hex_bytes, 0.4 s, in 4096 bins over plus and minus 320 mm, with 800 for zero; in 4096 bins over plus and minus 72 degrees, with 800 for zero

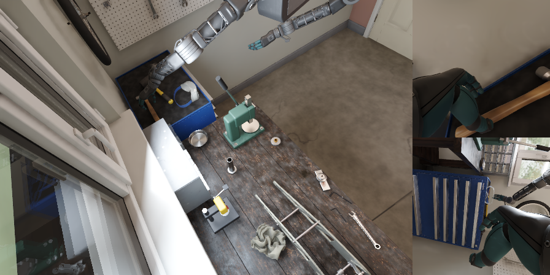R 120 1084 1378, -70 49 52, -63 -8 -77, 66, tips 17 15 125, 21 86 125, 4 106 126, -13 107 121. L -585 1062 965, -14 99 -9, 82 17 55, 58, tips 15 -10 124, 21 -84 126, 4 -83 125, -13 -84 121. Base. Camera 1243, -17 83 53, 98 20 0

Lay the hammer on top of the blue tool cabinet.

8008008008008008004EE80080080080080080080080080080080080087A8CB6458917FF7FF649800800800800800800800800800800800800800800800
